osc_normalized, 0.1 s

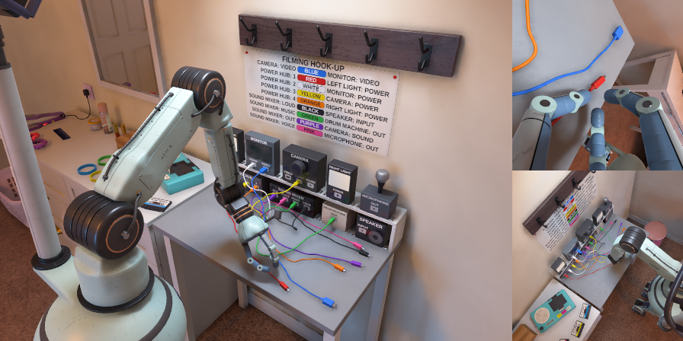R 364 -145 52, -14 -73 -67, -91 -17 37, 20, tips 0 -18 146, 16 9 147, -16 9 147. Base. Camera -289 -666 863, 65 56 -51, 64 -77 -4

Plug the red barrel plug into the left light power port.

[-0.017, -0.073, -0.031, 0.000, 0.001, -0.028, 0.71, 0.000, 0.000, 0.000, 0.000, 0.000, 0.000, 0.000, 0.000, 0.000, 0.000, 0.000, 0.000]
